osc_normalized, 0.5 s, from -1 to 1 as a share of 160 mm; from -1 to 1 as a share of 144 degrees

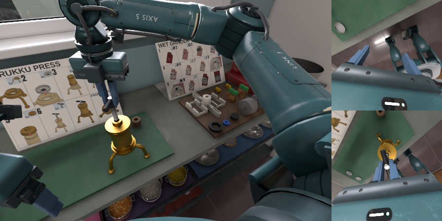R 457 -70 268, 1 0 -100, -53 -84 -1, 15. L 297 120 225, 0 0 -100, -61 -80 0, 92. Base. Camera 103 -41 513, 66 -36 -66, -48 -88 0

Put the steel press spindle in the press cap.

[0.003, -0.004, -0.081, 0.000, 0.000, 0.000, 0.99, 0.000, 0.000, 0.000, 0.000, 0.000, 0.000, -0.67, 0.000, 0.000, 0.000]
